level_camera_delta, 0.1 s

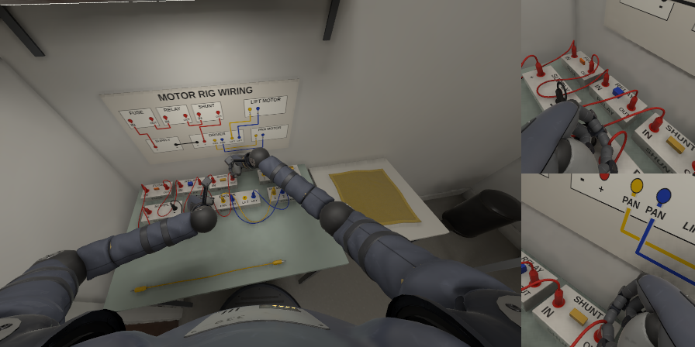R -131 609 485, -36 92 -13, -43 -4 90, 0, tips 18 38 107, 19 50 108, 7 45 62, -10 43 56, -22 42 51. L -208 608 361, 25 75 61, 96 -13 -24, 0, tips 18 -44 106, 19 -56 108, 6 -45 63, -11 -43 56, -22 -42 51. Base. Camera 677, 0 78 63, 100 0 0

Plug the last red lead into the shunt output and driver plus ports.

R500515500499500500500t502517489i503485489m500500500r500500500l501500500 L500516500499500500500t503484489i503515490m500500500r500500500l501500501 B500500500
